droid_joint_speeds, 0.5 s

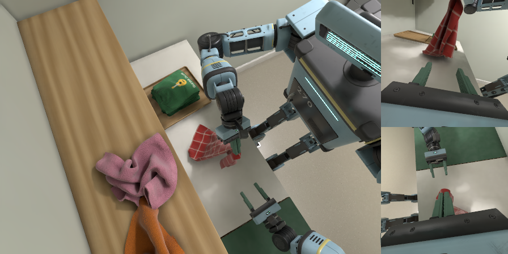R joints 94 28 -65 111 -92 74 -19, 437 18 290, 2 60 -80, 99 9 10, 2. L joints 105 55 -136 99 -150 -47 28, 417 168 116, 11 -98 -16, -99 -11 0, 60. Torso joints 452. Base. Camera 670 116 1044, -15 -31 -94, -91 42 0

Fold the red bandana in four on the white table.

[0.00, -0.03, -0.01, -0.02, 0.00, 0.00, 0.02, 1.00, -0.01, 0.00, 0.00, -0.01, 0.00, -0.01, -0.01, 0.45, 0.000, 0.000, 0.000, 0.000]
